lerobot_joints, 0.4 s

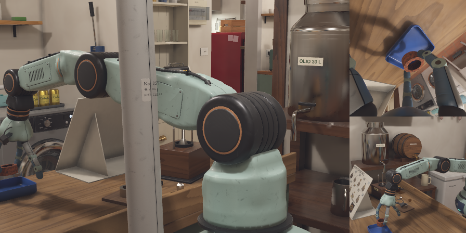R joints -21 69 29 0 63 -10, 712 287 91, 22 12 -97, 83 49 25, 105, tips 0 -112 126, 31 15 153, -31 16 153. Torso joints 312. Base. Camera -691 476 457, 88 -45 -17, -45 -89 -1
{"j1.pos": -21.2, "j2.pos": 68.6, "j3.pos": 29.1, "j4.pos": 0.3, "j5.pos": 63.2, "j6.pos": -9.9, "grip.pos": 74, "thumb_x.pos": 0.0, "thumb_y.pos": -111.7, "thumb_z.pos": 126.2, "index_x.pos": 31.3, "index_y.pos": 14.6, "index_z.pos": 152.9, "middle_x.pos": -31.0, "middle_y.pos": 15.7, "middle_z.pos": 153.0, "t1.pos": 311.9, "forward.pos": 0.0, "left.pos": 0.0, "turn_left.pos": 0.0}

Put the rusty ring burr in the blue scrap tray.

{"j1.pos": -21.3, "j2.pos": 67.1, "j3.pos": 36.4, "j4.pos": 0.3, "j5.pos": 57.5, "j6.pos": -9.8, "grip.pos": 63, "thumb_x.pos": 0.0, "thumb_y.pos": -111.9, "thumb_z.pos": 125.8, "index_x.pos": 23.4, "index_y.pos": 13.7, "index_z.pos": 151.7, "middle_x.pos": -22.8, "middle_y.pos": 14.6, "middle_z.pos": 151.7, "t1.pos": 312.0, "forward.pos": 0.0, "left.pos": 0.0, "turn_left.pos": 0.0}
